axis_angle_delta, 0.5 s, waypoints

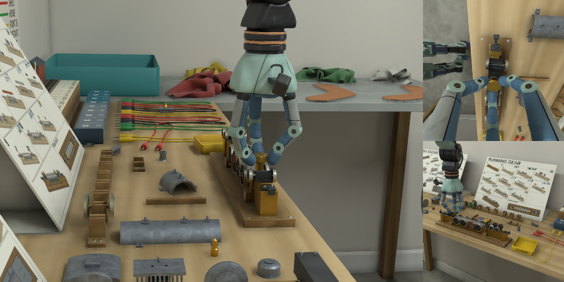R 360 193 82, -1 0 -100, 97 -23 0, 20, tips 0 -17 146, 15 10 146, -16 7 146. Base. Camera 340 1053 304, 10 -97 -23, -99 -11 3

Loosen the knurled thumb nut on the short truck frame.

position: 0.1 0.0 0.1; rotation: 0.00 0.00 1.00 63.4; gripper: 0.5; thumb: 0.0 1.0 -0.5; index: -1.3 -0.9 -0.7; middle: 1.6 -0.4 -0.7
